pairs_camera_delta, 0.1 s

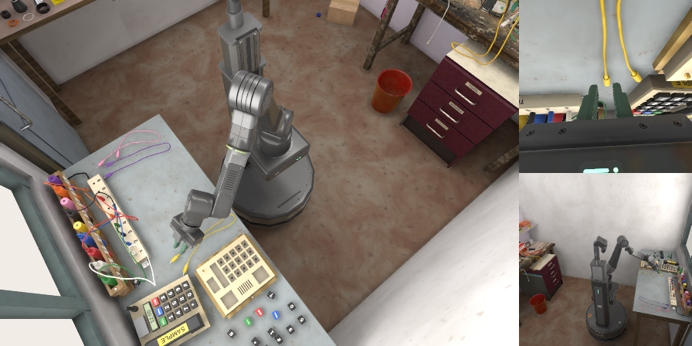R -273 256 1105, -39 73 56, 71 63 -32, 21. Base. Camera 1155, -2 -41 -91

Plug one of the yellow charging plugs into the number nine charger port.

position x=-1 y=+4 z=+3 rotation rx=+0.7 ry=-1.2 rz=-0.9
